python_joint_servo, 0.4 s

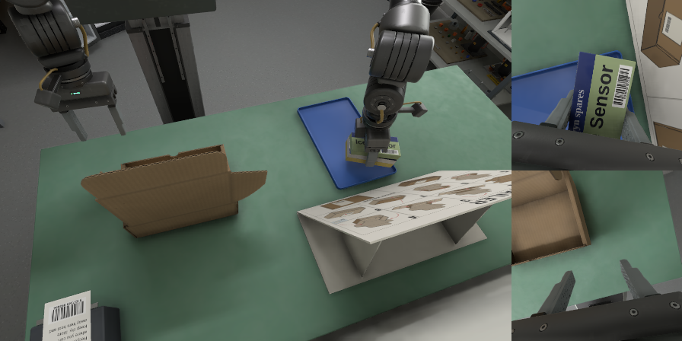R joints 117 16 -115 130 -66 -3 22, 444 -132 149, 23 -1 -97, -2 -100 0, 70. L joints 98 48 -116 83 -73 -6 12, 571 487 51, 10 22 -97, 92 -40 0, 58. Torso joints 742. Base. Camera 872 77 629, -47 16 -87, 25 97 4
right.servo_j([2.040, 0.274, -1.999, 2.272, -1.157, -0.051, 0.388])
right.gripper.move(0.070)
left.servo_j([1.713, 0.835, -2.029, 1.452, -1.281, -0.106, 0.208])
left.gripper.move(0.058)
torso.move(0.742)
base.move(0.000, 0.000, 0.000)

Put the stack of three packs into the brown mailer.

right.servo_j([2.039, 0.274, -2.000, 2.272, -1.157, -0.053, 0.388])
left.servo_j([1.909, 0.813, -2.103, 1.667, -1.313, -0.040, 0.191])
left.gripper.move(0.056)
